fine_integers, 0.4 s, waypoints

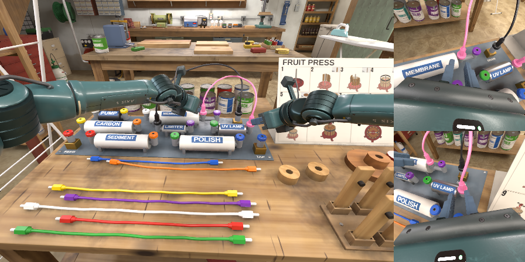R 646 -180 103, 73 35 -58, 47 -88 6, 24. L 723 33 107, 72 -36 -59, -48 -87 -6, 24. Base. Head 2 33. Camera 118 3 403, 84 3 -55, 3 -100 0
64592,-18044,10282,-25646,-6813,-13358,2382,72279,3317,10659,25666,-7055,13206,2374,0,0,0,346,5804

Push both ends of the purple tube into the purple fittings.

57762,-16995,11006,-27311,-12106,-9128,2382,63184,10907,11117,27213,-12463,8787,2374,0,-1,1,346,5804
